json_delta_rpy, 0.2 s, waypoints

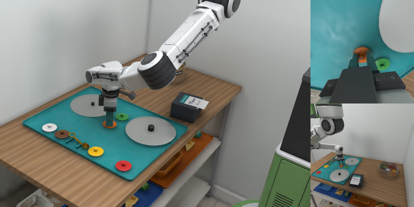R 629 210 27, 0 0 -100, 63 -78 0, 27. Base. Camera -203 1237 893, 45 -74 -50, -82 -56 10

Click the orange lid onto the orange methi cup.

{"arm": {"position": {"x": -0.1, "y": 0.0, "z": -0.5}, "grip": 0.08}, "base": {"forward": 0.2, "left": -0.2, "turn_left": 0.0}}
